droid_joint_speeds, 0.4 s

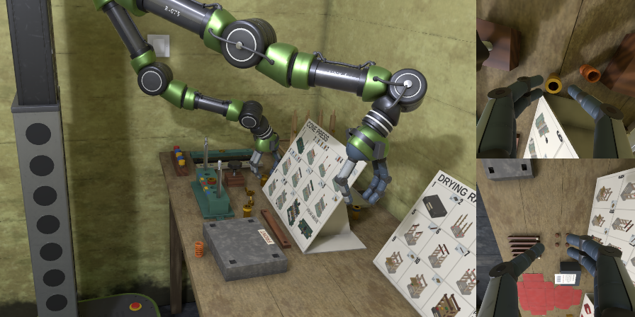R joints 42 64 22 -28 -115 -47, 530 -683 286, 0 0 -100, 100 0 0, 34, tips 0 -26 146, 12 25 147, -12 25 147. L joints -26 23 56 -28 -47 -135, 615 -2 51, 0 0 -100, 100 9 0, 38, tips 0 28 146, 12 -27 147, -12 -27 147. Torso joints 762. Base. Camera -28 -1431 700, 33 87 -36, 94 -33 5

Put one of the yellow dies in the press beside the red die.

[0.00, 0.00, 0.00, 0.00, 0.00, 0.00, 0.73, 0.000, 0.000, 0.000, 0.000, 0.000, 0.000, 0.000, 0.000, 0.000, 0.00, 0.01, -0.02, -0.01, 0.01, 0.01, 0.77, 0.000, -0.007, -0.001, 0.000, 0.006, -0.002, 0.000, 0.008, 0.001, 0.000, 0.000, 0.000, 0.000]
